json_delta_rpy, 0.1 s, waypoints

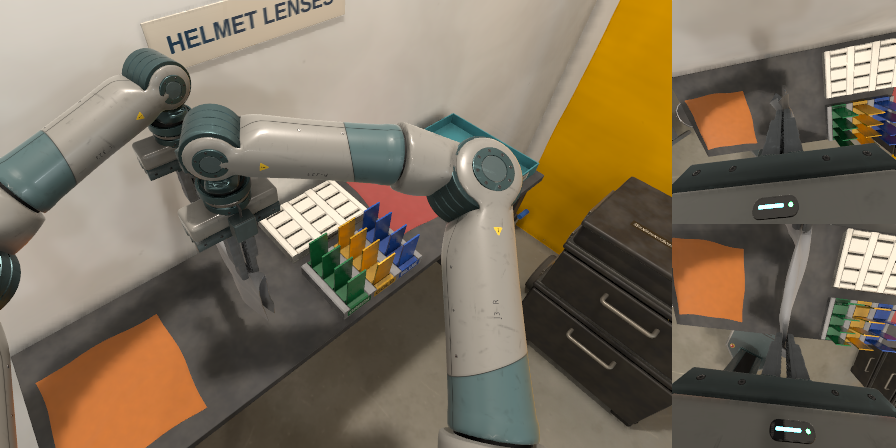R 516 -32 270, 0 0 -100, 39 -92 0, 8. L 677 36 268, -1 0 -100, 39 -92 -1, 2. Base. Camera 110 -71 829, 63 -17 -76, -26 -97 1

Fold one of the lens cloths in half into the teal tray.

{"right": {"position": {"x": -0.9, "y": 0.2, "z": 13.1}, "rotation": {"roll": -0.1, "pitch": 0.2, "yaw": 0.2}, "grip": 0.03}, "left": {"position": {"x": 0.4, "y": 0.2, "z": 13.1}, "rotation": {"roll": -0.3, "pitch": -0.4, "yaw": -0.2}, "grip": 0.01}, "base": {"forward": 0.2, "left": 0.3, "turn_left": 0.0}}
